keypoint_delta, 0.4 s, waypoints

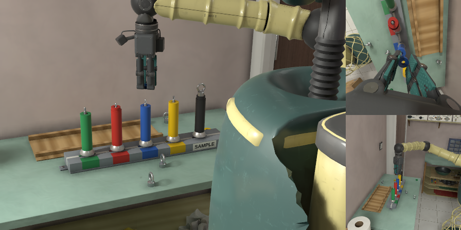R -67 475 1406, 0 100 1, 12 -1 99, 23. Base. Camera 709, 1 38 92, 100 -2 0

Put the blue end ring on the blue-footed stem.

R495523494504499520498500474 B500500500
